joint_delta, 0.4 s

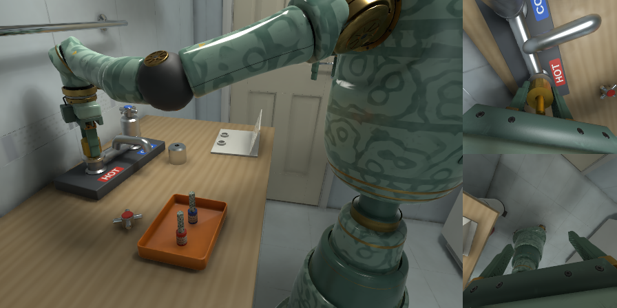R joints 93 54 -88 117 -127 111 -153, 414 -232 203, 0 0 -100, 0 -100 0, 110. L joints 42 62 -25 63 101 -114 -62, 439 604 96, 0 0 -100, -100 -6 0, 41. Torso joints 392. Base. Camera -266 698 409, 72 -53 -45, -58 -81 3

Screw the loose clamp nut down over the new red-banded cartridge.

L496502501505502501488519 B500500500
